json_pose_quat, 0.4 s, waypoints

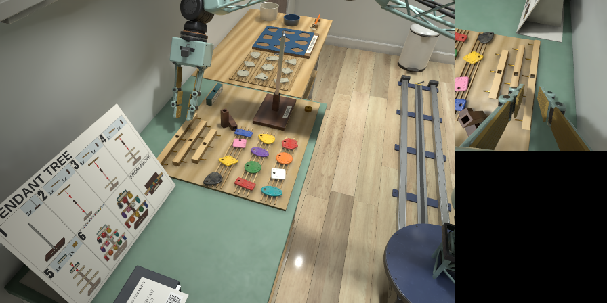R 1096 177 935, 0 47 -88, 100 0 0, 36. Base. Camera 605 1036 1656, 26 -68 -68, -93 -36 0
{"arm": {"position": [1.096, 0.177, 0.935], "rotation": [0.172, -0.685, -0.687, -0.171], "gripper": 0.036}, "base": [0.000, 0.000, 0.000]}

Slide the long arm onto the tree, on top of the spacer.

{"arm": {"position": [1.096, 0.200, 0.890], "rotation": [0.172, -0.685, -0.687, -0.172]}}
